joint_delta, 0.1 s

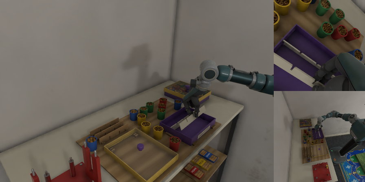R joints 46 61 -44 109 63 -89 37, 489 -278 928, -38 0 -92, 92 0 -38, 0, tips 15 40 124, 24 54 126, 6 54 125, -10 42 57, -22 41 52. Torso joints 708. Base. Camera 138 457 1412, 64 -64 -43, -70 -71 2

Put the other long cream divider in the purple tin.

R498497497495498500499500t500507498i499496499m500497499r500500500l500500500 B500500500
